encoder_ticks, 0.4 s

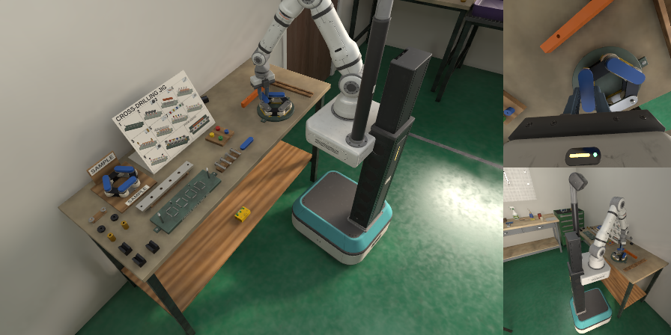R joints -22 25 124 0 31 43, 456 157 95, 0 0 -100, -36 -93 0, 25. Torso joints 540. Base. Camera -546 1135 1136, 51 -43 -75, -71 -70 -8
1801,2334,3460,2044,2396,2536,25,540,0,0,2048

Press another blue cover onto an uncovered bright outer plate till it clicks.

1780,2326,3490,2049,2373,2572,16,540,0,0,2048
